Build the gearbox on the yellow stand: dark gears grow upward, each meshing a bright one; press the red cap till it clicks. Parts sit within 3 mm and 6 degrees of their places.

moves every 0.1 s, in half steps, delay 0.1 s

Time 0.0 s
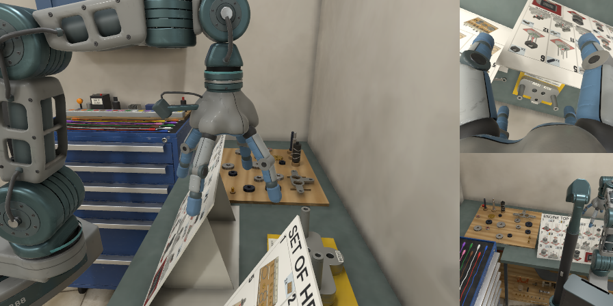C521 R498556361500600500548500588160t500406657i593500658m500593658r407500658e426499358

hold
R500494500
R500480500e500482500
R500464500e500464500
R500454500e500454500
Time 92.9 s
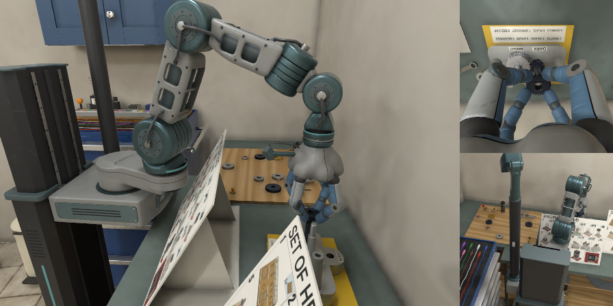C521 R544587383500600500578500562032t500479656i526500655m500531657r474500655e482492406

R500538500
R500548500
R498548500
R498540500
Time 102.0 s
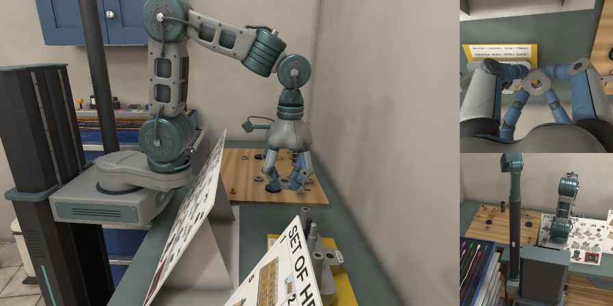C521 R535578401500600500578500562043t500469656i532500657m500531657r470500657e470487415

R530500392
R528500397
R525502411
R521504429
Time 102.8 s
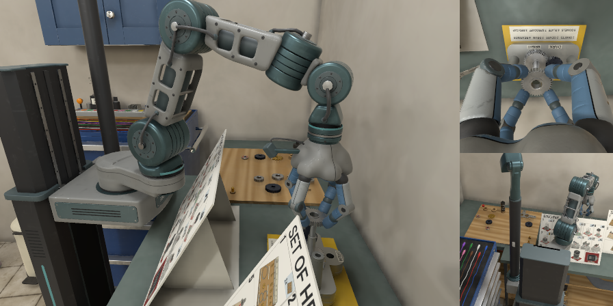C521 R543581372500600500578500562043t500469656i531500657m500531657r470500657e481492401

hold
hold
hold
R500504502
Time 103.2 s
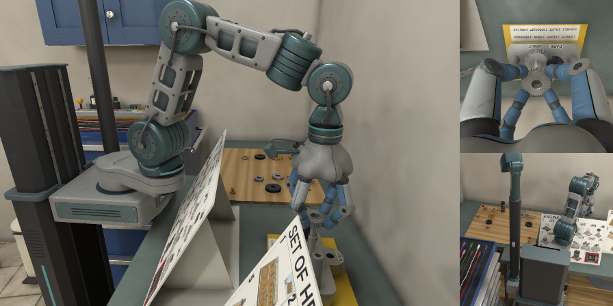C521 R543581372500600500578500562043t500469656i531500657m500531657r470500657e481492401

R500510502
R500516502
R500520500
R498532500
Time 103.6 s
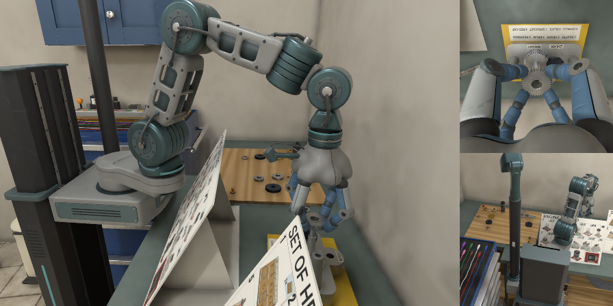C521 R543584372500600500578500562043t500469656i531500657m500531657r470500657e482493401

R500542500
R500550500
R500554500
R500548500
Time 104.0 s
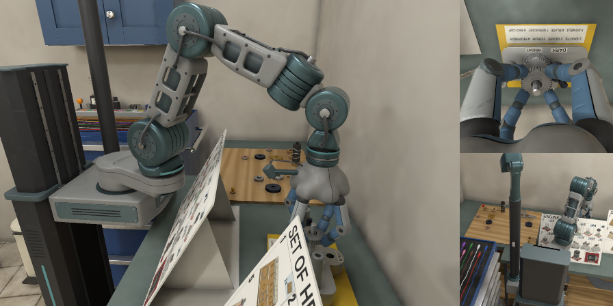C521 R543594372500600500578500562043t500469656i531500657m500531657r470500657e486495399

R498538500
R500522500
R500512500
hold
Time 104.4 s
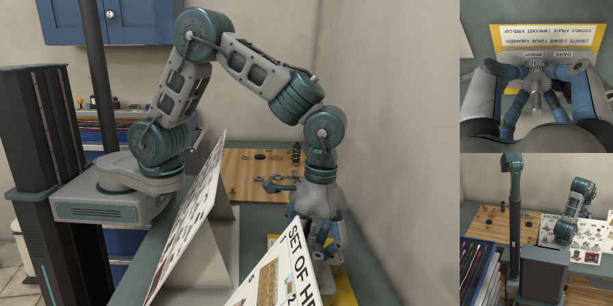C521 R543600372500600500578500562043t500469656i531500657m500531657r470500657e488496398

Rt500511496i480500491m501479491
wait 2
Rt500506498i490500496m500489496r510500496
R500496500t500501500i500500501m500501500r501500500
R500488500t500498500i502500500m500502500r498500500
R500476502t500497500i503500500m500503500r497500500
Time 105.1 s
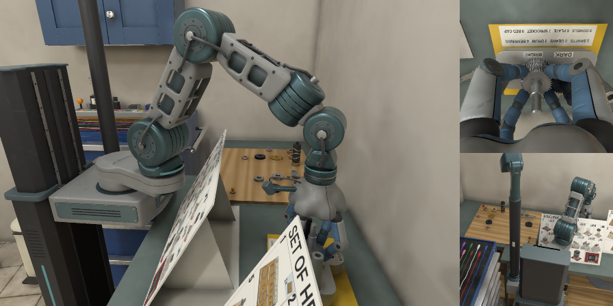C521 R543600372500600500578500562045t500468657i533500657m500532657r468500657e488496398

R499456504
R500438510m500502500r497500500
R500428522t500498500i501500500m500502500
R501430536i501500500r498500500
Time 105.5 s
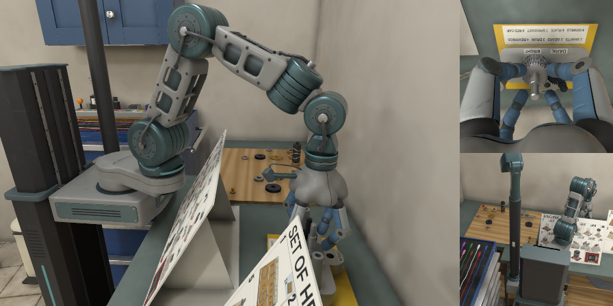C521 R543590374501600500578500562050t500466657i535500657m500535657r466500657e483493401

R500452553
R501480565
R502506581500502502500t500499500
R502520593i501500500
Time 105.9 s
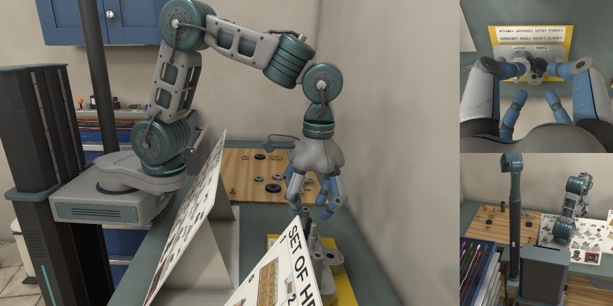C521 R543582386501600500578500562053t500464657i536500657m500536657r464500657e480490409

R502526602500502500500
R502526604
R501524606502502500500t500500501
R501526606
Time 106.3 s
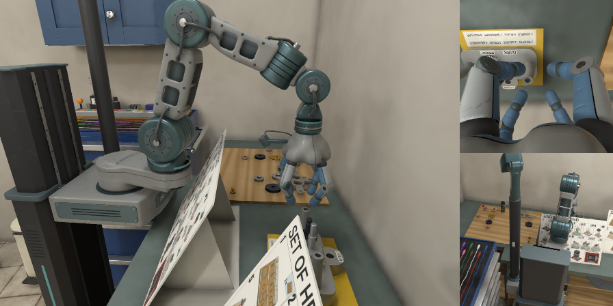C521 R544587407500600499579500561053t500463657i536500657m500536657r464500657e480489418

R500526604500502500500
R502526604500504500500
R502524604
R502524604502502500500
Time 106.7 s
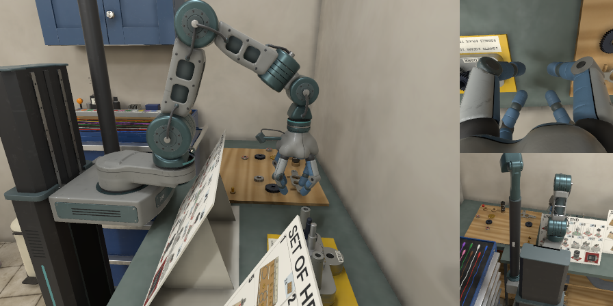C521 R545592430500600500581500559053t500463658i536500657m500536657r464500657e483490429

R501526606
R501526606500502500500
R502526604500504500500
R502526604
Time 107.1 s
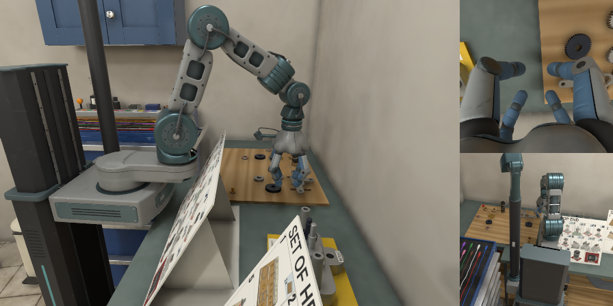C521 R545598452500600499582500558053t500463658i536500657m500536657r464500657e488492440

R502524604
R500524604500502500500
R500524604
R501526600
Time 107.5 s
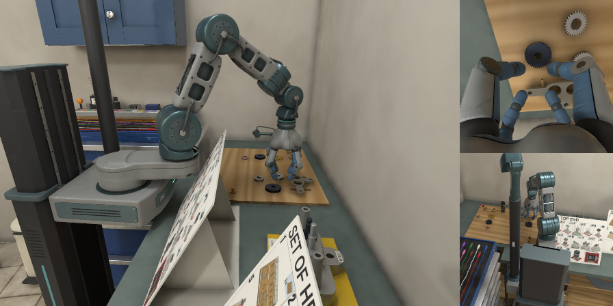C521 R545603475500600499583501556053t500463658i536500657m500536657r464500657e493495454

R501524586
R501522569502502500500
R501518545
R501516524
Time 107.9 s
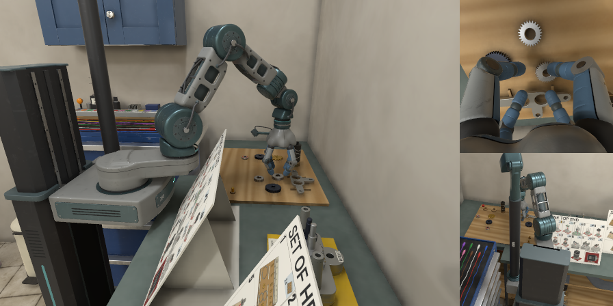C521 R546609492500600499583501555053t500463658i536500657m500536657r464500657e497500464

R500510510
hold
hold
hold
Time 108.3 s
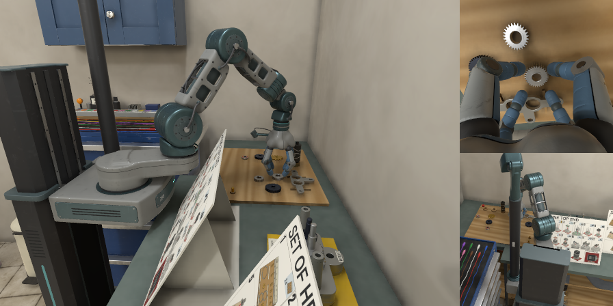C521 R546610494500600500583500555053t500463658i537500657m500536657r464500657e497500465

R502514498
R500526500
R500528500
R500524500
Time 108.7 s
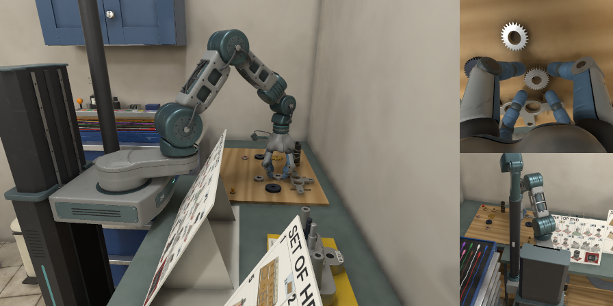C521 R546615494500600500583500555053t500463658i536500657m500536657r464500657e499502466

hold
R500504498
hold
hold
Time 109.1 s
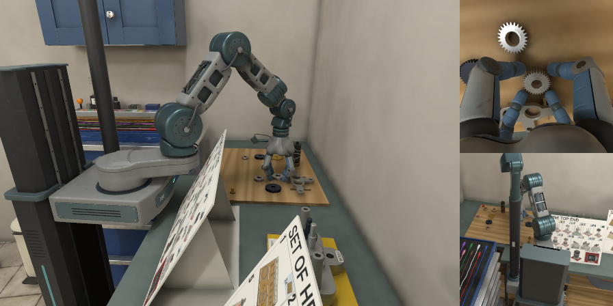C521 R546616494500600500583500555053t500464658i536500657m500536657r464500657e500503467

R500502500t500505499i496500500m500496500r504500500
Rt500505499
Rt500505500m500496500
R500502500t500504500i496500500m500496500r504500500
Rt500504500i496500500m500496500r504500500
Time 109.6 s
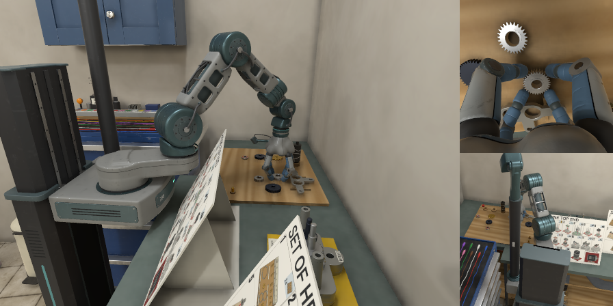C521 R546616494500600500583500555044t500469657i532500657m500532657r468500657e500503467

Rt500504500m500496500r504500500
Rt500504500i496500500m500496500r504500500
Rt500499500i496500500m500496500r504500500
Rt500502499i497500499m500497499r503500499
R500500500t500507497i489500496m500488496r511500496
R500490498t500513495i482500492m500481492r518500492
